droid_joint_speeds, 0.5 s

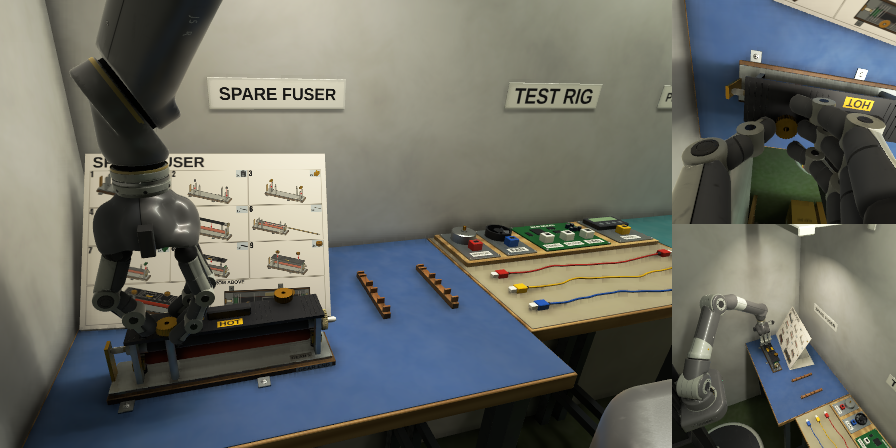R joints -59 48 -20 84 4 60 99, 498 456 117, 0 1 -100, 14 -99 -1, 23, tips 0 -21 175, 30 15 177, 0 25 178, -30 15 177. Torso joints 792. Camera 31 351 440, 89 -23 -39, -24 -97 3

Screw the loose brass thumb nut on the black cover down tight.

[-0.25, 0.10, -0.40, -0.01, 0.34, 0.12, 1.34, 0.94, 0.000, -0.011, 0.003, 0.000, 0.000, 0.000, 0.000, 0.012, 0.002, 0.000, 0.000, 0.000, 0.000]
